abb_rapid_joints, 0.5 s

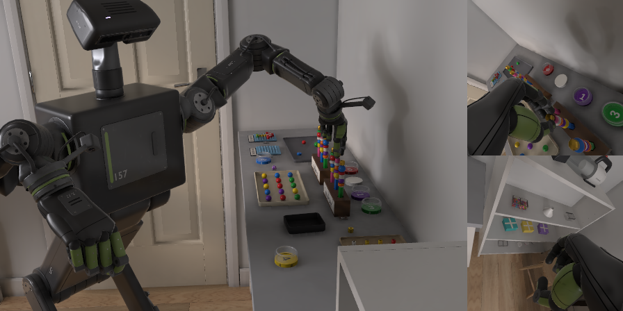R joints 80 80 -55 132 81 -82 43, 390 -284 239, 0 1 -100, 99 16 0, 13, tips 17 27 106, 18 67 107, 7 44 74, -10 40 66, -21 39 60. L joints 30 113 -40 118 75 -98 129, 249 576 165, -1 0 -100, 41 -91 -1, 8, tips 15 -34 125, 24 -56 126, 6 -57 126, -10 -40 66, -22 -39 59. Torso joints 373. Base. Camera 1013 -620 660, -66 67 -34, 72 69 -4
T_ROB_R: MoveAbsJ [80.2,80.1,-55.3,132.0,80.7,-81.9,42.6], vmax, fine, tool0;
T_ROB_R: g_MoveTo 12.9;
T_ROB_R: Set_thumb [17.2,27.2,106.5];
T_ROB_R: Set_index [17.5,66.6,107.5];
T_ROB_R: Set_middle [6.6,43.7,74.1];
T_ROB_R: Set_ring [-9.6,40.0,65.9];
T_ROB_R: Set_little [-21.4,38.5,59.9];
T_ROB_L: MoveAbsJ [29.9,112.5,-39.8,117.8,74.9,-98.1,128.7], vmax, fine, tool0;
T_ROB_L: g_MoveTo 7.7;
T_ROB_L: Set_thumb [15.1,-33.9,124.6];
T_ROB_L: Set_index [24.2,-56.2,126.2];
T_ROB_L: Set_middle [6.3,-57.0,125.6];
T_ROB_L: Set_ring [-10.1,-40.2,65.9];
T_ROB_L: Set_little [-21.7,-38.9,59.5];
Set_torso [373.2];
Set_base [0.0,0.0,0.0];

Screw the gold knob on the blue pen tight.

T_ROB_R: g_MoveTo 13.1;
T_ROB_R: Set_thumb [17.1,26.6,106.4];
T_ROB_R: Set_index [17.5,66.6,107.4];
T_ROB_R: Set_middle [6.6,43.8,73.6];
T_ROB_R: Set_ring [-9.6,40.6,65.4];
T_ROB_R: Set_little [-21.3,38.6,59.9];
T_ROB_L: MoveAbsJ [41.3,128.1,-58.9,127.2,66.0,-60.6,91.7], vmax, fine, tool0;
T_ROB_L: g_MoveTo 0.0;
T_ROB_L: Set_thumb [16.6,-48.5,120.0];
T_ROB_L: Set_index [22.3,-49.7,123.0];
T_ROB_L: Set_middle [6.4,-52.0,122.5];
T_ROB_L: Set_ring [-10.0,-40.2,62.9];
T_ROB_L: Set_little [-20.5,-40.1,56.0];
Set_base [-0.1,0.1,0.0];
